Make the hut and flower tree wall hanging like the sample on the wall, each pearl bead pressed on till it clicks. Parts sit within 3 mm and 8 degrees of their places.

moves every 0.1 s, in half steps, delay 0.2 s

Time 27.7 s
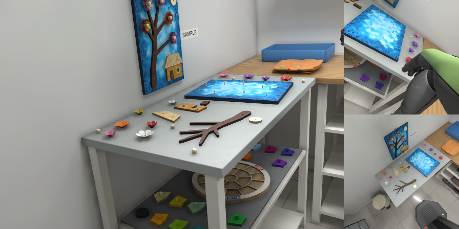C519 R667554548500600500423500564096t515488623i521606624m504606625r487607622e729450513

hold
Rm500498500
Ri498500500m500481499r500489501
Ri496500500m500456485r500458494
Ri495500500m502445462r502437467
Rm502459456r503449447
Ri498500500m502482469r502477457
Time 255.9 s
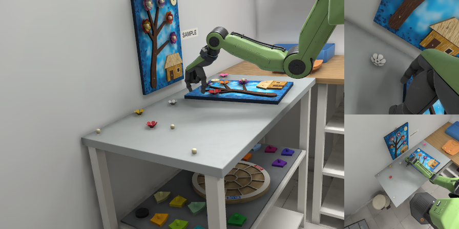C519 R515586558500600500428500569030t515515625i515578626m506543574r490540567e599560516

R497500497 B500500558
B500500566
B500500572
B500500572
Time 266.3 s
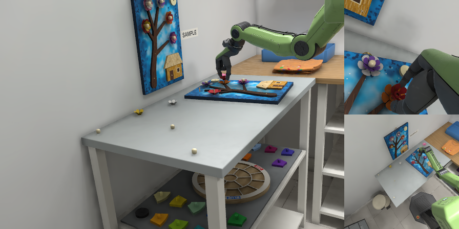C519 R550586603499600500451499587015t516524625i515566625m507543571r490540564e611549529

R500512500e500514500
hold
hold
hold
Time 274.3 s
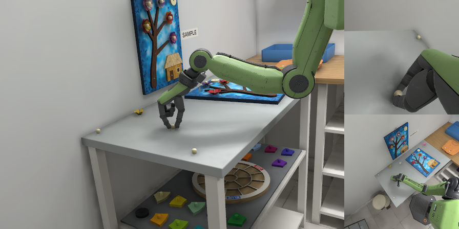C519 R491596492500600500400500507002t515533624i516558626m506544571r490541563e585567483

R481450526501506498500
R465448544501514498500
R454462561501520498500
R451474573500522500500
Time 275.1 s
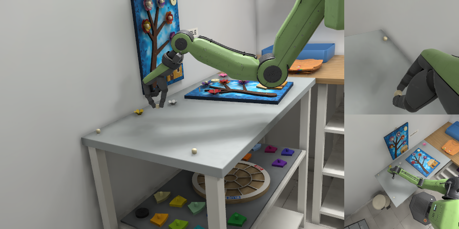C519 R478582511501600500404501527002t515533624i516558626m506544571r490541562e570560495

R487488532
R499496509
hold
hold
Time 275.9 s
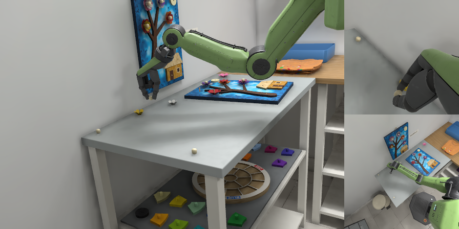C519 R474579522500600500408500538002t515533624i516558626m506544571r490541562e565555503

R502500501 B500500448
R502500501 B500500439
R502500501500502500500 B500500431
B500500426
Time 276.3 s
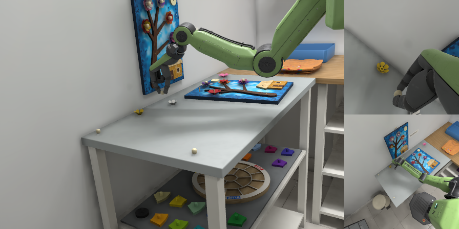C519 R483579537500600500412500548002t515533624i516558626m506544571r490541562e572555509

B500500424
B500500424
R500498500 B500500426
B500500431
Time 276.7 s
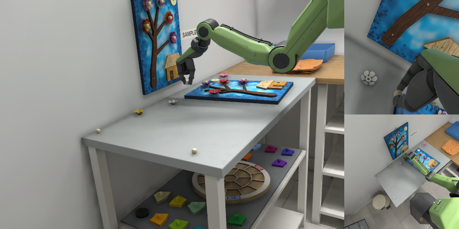C519 R507579565500600500425500566002t515533624i516558626m506544571r490541562e588555518

B500500439
B500500448
B500500460
R498500498 B500500473
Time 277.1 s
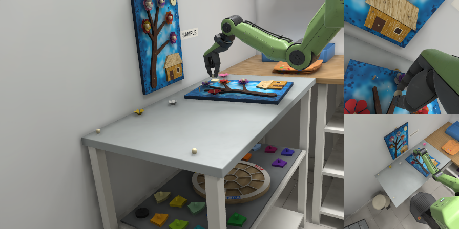C519 R539578587500600500441500581002t515533624i516558626m506544571r490541562e605555523

B500500487
R496500498
hold
hold
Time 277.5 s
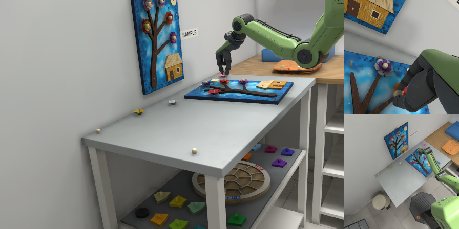C519 R549578592500600500447500585002t515533624i516558626m506544571r490541562e612555524

hold
R507506526500506500500
R515514551500512500500
R519518563500516500500
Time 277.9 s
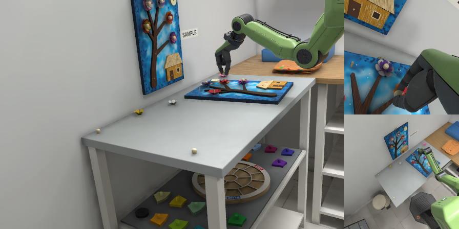C519 R548579592500600500447500585002t515533624i516558626m506544571r490541562e612555524

R521516557500514500500
R516508535
R507500512502504500500
hold
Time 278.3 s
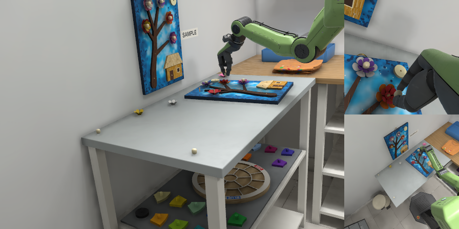C519 R552582603500600500455501589002t515533624i516558626m506544571r490541562e612551530

R500500500500500500500
hold
hold
R490514493500496500500
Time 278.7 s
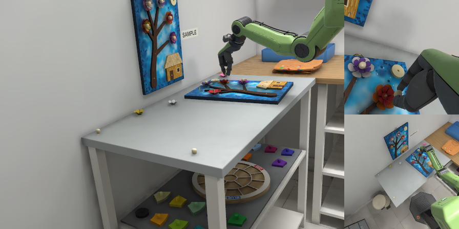C519 R552582605500600500456500590002t515533624i516558626m506544571r490541562e613551531

R481526489502492502500
R485526491
R494514496500498500500
hold
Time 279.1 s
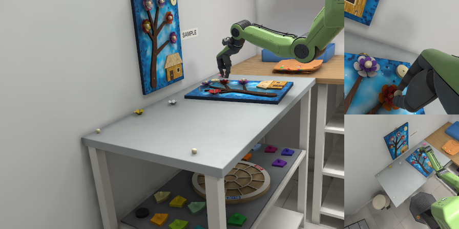C519 R550585604500600500454500589002t515533624i516558626m506544571r490541562e612551530

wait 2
R500502500
R500506500
R500508500e500508500
hold
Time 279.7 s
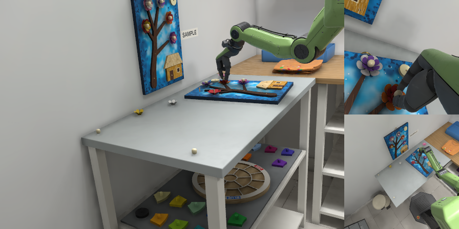C519 R550587604500600500453500588002t515533624i516558626m506544571r490541562e612551530

hold
hold
hold
Rt501503499m500500499
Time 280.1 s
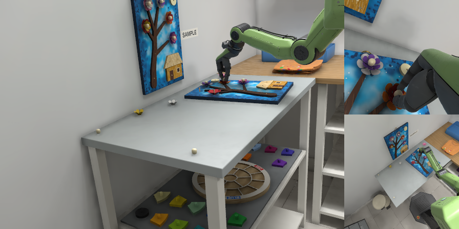C519 R550588604500600500453500588002t515533624i516558626m506544571r490541562e612552530

Rt500501500i500499500
Rt500499500i500501500m500500501
Rt500498500i500502500m500500501
Rt500497500i500503500
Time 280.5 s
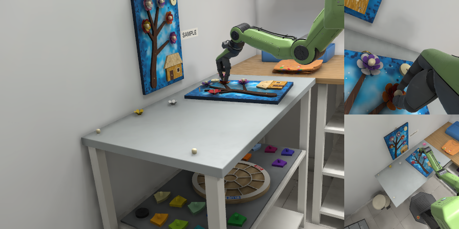C519 R550588604500600500453500588003t515533624i516558626m506544570r490541562e612552530

Rt500497500
hold
Ri499502500
Ri499503500
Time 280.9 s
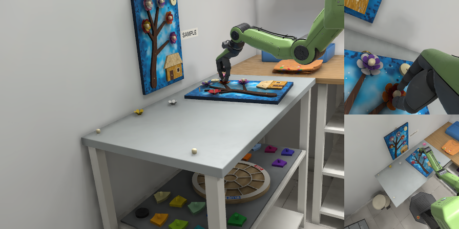C519 R550588604500600500453500588006t515531624i516560626m506544571r490541562e612552530

R500498500t500498500i499505500m500500501r500499502
R498496498m500500502r500499503
R498486498t500499500
R500476498m500500502
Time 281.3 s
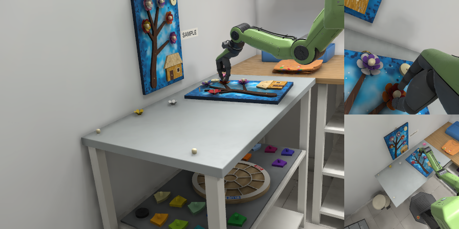C519 R550588604500600500453500588008t515529624i515562626m506544571r490541562e612552530

R520468501498508500500r500500501
R550462501496518498500t500501500i500499500
R576470500494528498500t500492500i500508499
R588484497494532496500t500487500i500512499
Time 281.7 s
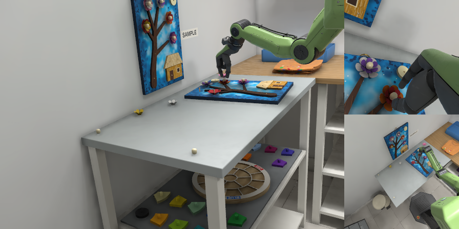C519 R550584603500600500454500589011t515528624i515566626m506544574r490540565e612552530

R592498493494534496500
R594502489494534496500
R593502485496534494500
R593502483498534494500
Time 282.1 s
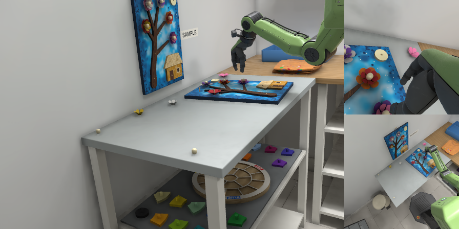C519 R568579603501600496476504597027t515518625i515576625m506544574r490540566e623555532

R591502481500534496500
R589502477500534496500
R589502473502534494500
R589502471504534494500
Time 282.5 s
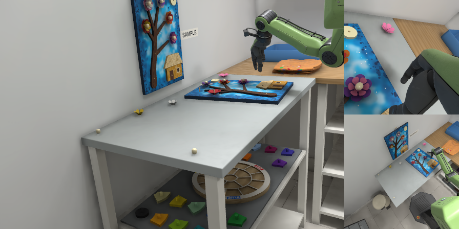C519 R588580599502600494501506600030t515515624i515578625m506544574r490540566e638557531

R588502467506532494500
R588502463508532494500
R588502459508532494500
R588502457510532493500
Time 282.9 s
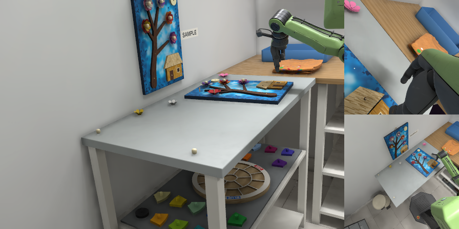C519 R607580593504600496526503597030t515515624i515578625m506544574r490540566e654557528

R588502455514532495500
R588504451514530495500
R585504447516528495500
R581504446516524497500
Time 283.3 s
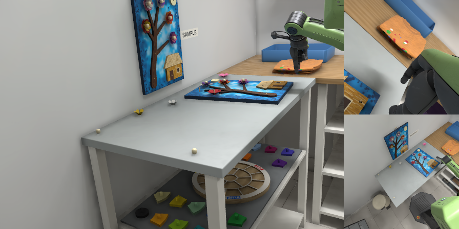C519 R623580585507600501545496589030t515515624i515578625m506544574r490540566e673553524

R560504459512516497500
R527502481
R504500496500504500500
hold
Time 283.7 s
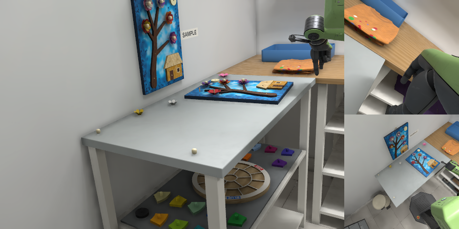C519 R641581575511599511560484578030t515515624i515578625m506544574r490540566e690543520

hold
B500500502
B500500508
B500500518
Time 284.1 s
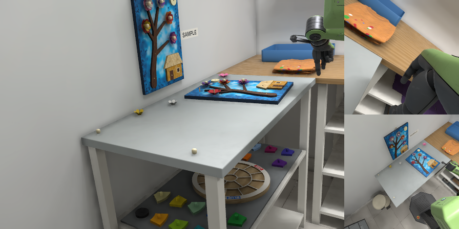C519 R643581573511599512562484576030t515515624i515578625m506544574r490540566e690543520

B500500528
B500500536
R498500500500498500500 B500500544
B500500551
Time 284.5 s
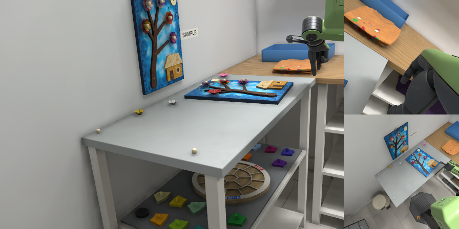C519 R637582574510599513559484579030t515515624i515578625m506544574r490540566e687543523

R498498500 B500500559
B500500564
B500500571
B500500574
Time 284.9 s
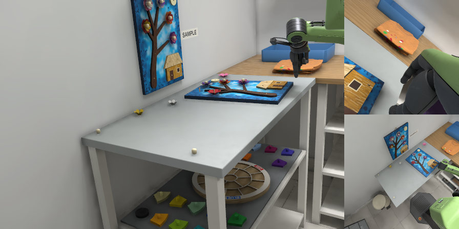C519 R617581575508599514546484587030t515515624i515578625m506544574r490540566e674543532

B500500578
B500500581
B500500584
R498500499 B500500585
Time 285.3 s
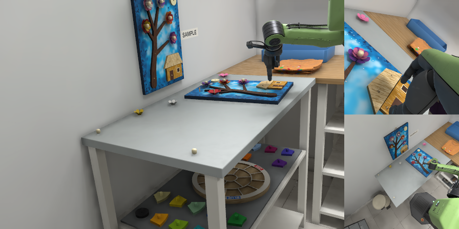C519 R587581571505599516526484595030t515515624i515578625m506544574r490540566e652543541

B500500584
B500500583
B500500581
B500500577
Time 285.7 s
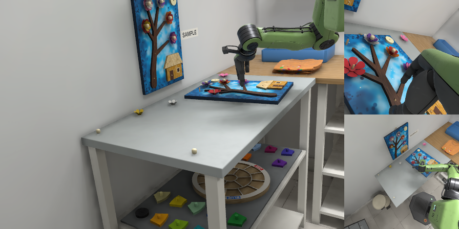C519 R555581558501599516502484599030t515515624i515578625m506544574r490540566e626543545

B500500573
B500500568
B500500563
B500500556
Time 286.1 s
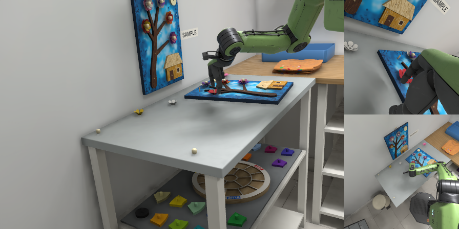C519 R530581540498599516479484596030t515515624i515578625m506544574r490540566e602543543

R501500502 B500500548
B500500541
B500500533
R502500499 B500500524
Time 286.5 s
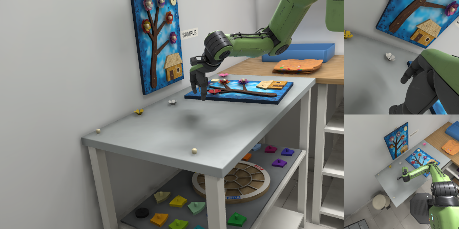C519 R516581524495599516464484592030t515515624i515578625m506544574r490540566e584543539

B500500514
R503500501 B500500506
hold
hold
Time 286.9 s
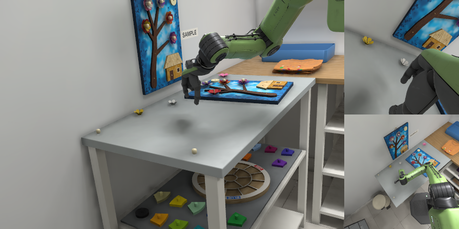C519 R508581514494599515456484588030t515515624i515578625m506544574r490540566e577543536

hold
R468504521501514502500
R435508543502530504500
R415510553502534504500
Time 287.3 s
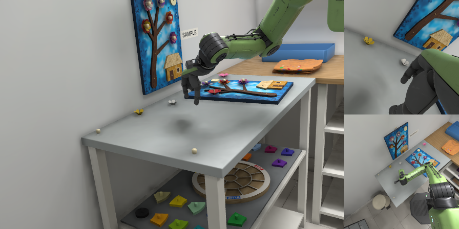C519 R508582514493599515456483588030t515515624i515578625m506544574r490540566e577543536

R414508556499532503500
R417506557496530502500
R416504560495530503500
R414504561491528500500
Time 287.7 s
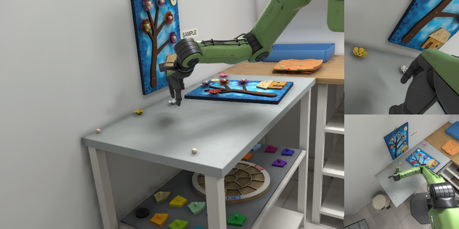C519 R493584525495598517477483596030t515515624i515578625m506544574r490540566e566546529

R416506560488526499500
R420508558486524498500
R429508553483522498500
R452504534486514498500
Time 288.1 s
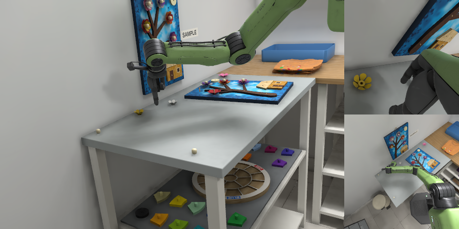C519 R475585537499599511497489599030t515515624i515578625m506544574r490540566e549545521

hold
hold
R503498501
hold
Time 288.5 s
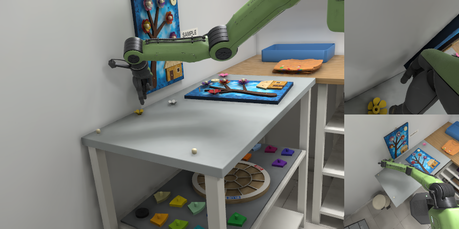C519 R465586544502600501508499600030t515515624i515578625m506544574r490540566e537539514

R513490482504500500500
R531476456506500499500
R524462451504496498500
R499452464500492500500
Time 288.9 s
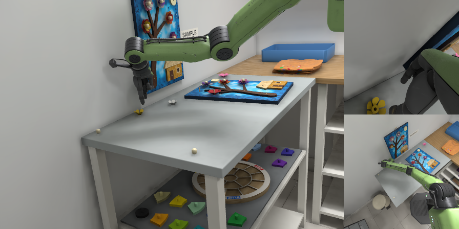C519 R466586542501600503508497600030t515515624i515578625m506544574r490540566e538540515

R466454486496488502500
R444464509493488504500
R456480514494492501500
R480492506
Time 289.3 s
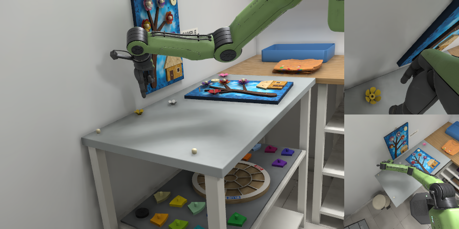C519 R466577535500600503502497600030t515515624i515578625m506544574r490540566e539540515

R497498499
R500498500501500502500
R500500500
R500508500e501508502
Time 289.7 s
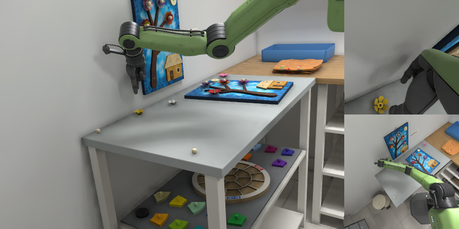C519 R460574537500600500499500600030t515515624i515578625m506544574r490540566e535537514

R500524500e500524500
R500540500e500538500
R500546500e500544500
R499544498e500544500
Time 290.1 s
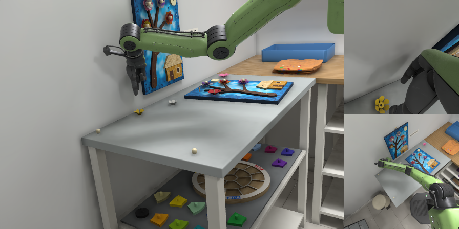C519 R460576537499600500499500600030t515515624i515578625m506544574r490540566e535539514

R501536497e500540500
R502518499e500524500
R500504500
hold
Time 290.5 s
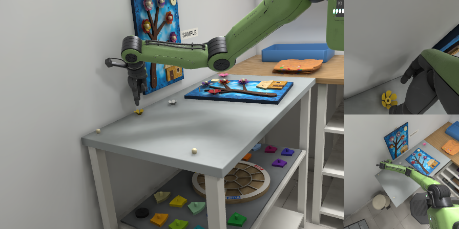C519 R460586537499600500499500600030t515515624i515578625m506544574r490540566e535548514

hold
hold
R500518500
R499534498497498499500
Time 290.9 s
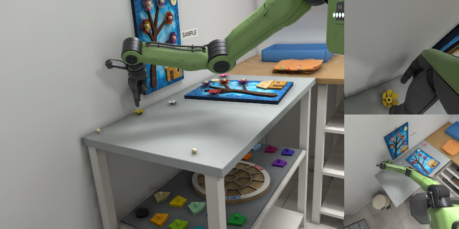C519 R460586537499600500499500600030t515515624i515578625m506544574r490540566e535549514

R501538497
R499532498
R500524500500498500500
R500516500
